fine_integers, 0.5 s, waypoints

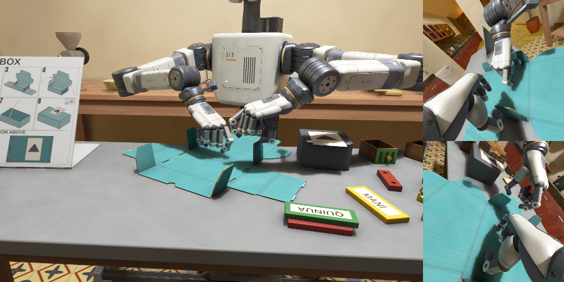R 477 75 13, -1 -1 -100, 25 97 -1, 34, tips 17 15 107, 15 83 110, 6 44 75, -10 40 66, -21 39 59. L 504 195 66, 5 -23 -97, -50 83 -22, 30, tips 15 -16 107, 16 -78 108, 6 -43 75, -10 -40 66, -22 -39 60. Base. Camera 1151 444 287, -83 -46 -31, -49 87 1
47699,7522,1306,-3954,-31089,204,3355,1668,1475,10725,1500,8290,11032,615,4368,7454,-976,4010,6621,-2097,3940,5935,50424,19480,6634,8229,-29974,3712,2964,1549,-1613,10681,1586,-7815,10761,603,-4340,7465,-988,-3991,6650,-2152,-3899,5954,0,0,0

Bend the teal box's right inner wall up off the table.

54118,9980,6306,-3813,-31134,88,3018,1611,1582,10723,1599,7777,10826,608,4395,7383,-998,3998,6662,-2154,3942,5931,53523,25808,9034,4445,-31230,3827,2981,1589,-1545,10692,1535,-7808,10725,586,-4318,7495,-1000,-3977,6621,-2119,-3894,5888,3,-7,-3
